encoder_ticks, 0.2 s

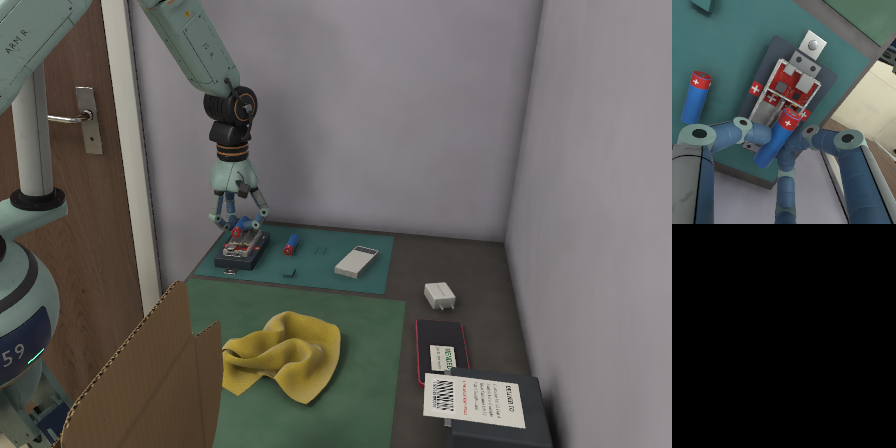R joints -66 34 110 -14 33 -119, 164 431 46, -1 0 -100, -96 -27 1, 10, tips 0 -22 133, 6 6 133, -6 6 133. Torso joints 258. Base. Camera 795 -449 556, -38 82 -42, 90 43 2
1300,2440,3303,1889,2422,699,10,0,-22,133,6,6,133,-6,6,133,258,0,0,2048

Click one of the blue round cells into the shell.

1282,2467,3265,1844,2490,754,0,0,-13,128,-3,-2,125,3,-2,125,258,0,0,2048
